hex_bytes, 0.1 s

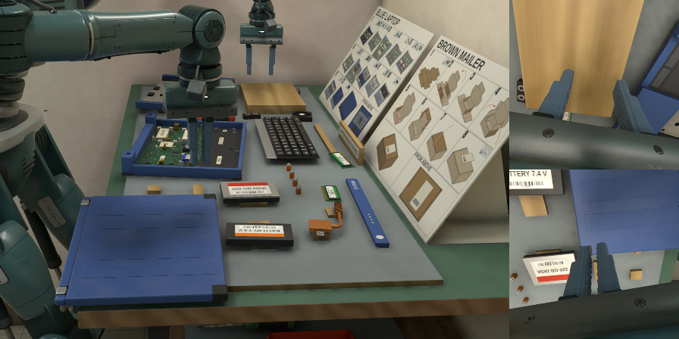R -75 382 1004, 1 100 0, -97 1 -25, 8. L 29 411 1743, 0 100 0, -100 0 -3, 47. Base. Camera 506, 1 37 93, 100 -3 0

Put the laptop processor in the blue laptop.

800800800800800800EAA6D27B1802800800800929800800800
